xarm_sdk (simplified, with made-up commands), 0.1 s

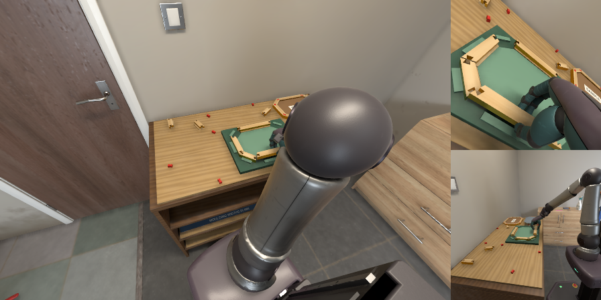R 336 -322 75, 1 0 -100, 98 -21 1, 19, tips 15 29 124, 24 63 125, 6 63 125, -10 43 56, -22 42 51. Base. Camera 10 113 603, 59 -34 -73, -49 -87 0
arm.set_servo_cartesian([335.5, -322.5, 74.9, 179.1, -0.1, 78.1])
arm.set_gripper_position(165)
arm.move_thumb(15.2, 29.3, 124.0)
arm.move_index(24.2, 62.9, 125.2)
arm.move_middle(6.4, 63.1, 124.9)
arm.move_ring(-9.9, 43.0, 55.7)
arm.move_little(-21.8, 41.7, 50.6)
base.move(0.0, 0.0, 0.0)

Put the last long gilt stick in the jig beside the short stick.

arm.set_servo_cartesian([334.8, -321.9, 65.9, 178.7, -0.4, 78.1])
arm.set_gripper_position(33)
arm.move_thumb(17.1, 49.8, 117.3)
arm.move_index(22.5, 52.4, 122.0)
arm.move_middle(5.4, 53.5, 120.9)
arm.move_ring(-10.0, 43.2, 55.6)
arm.move_little(-21.0, 40.9, 51.1)
base.move(-0.2, 0.0, 0.0)
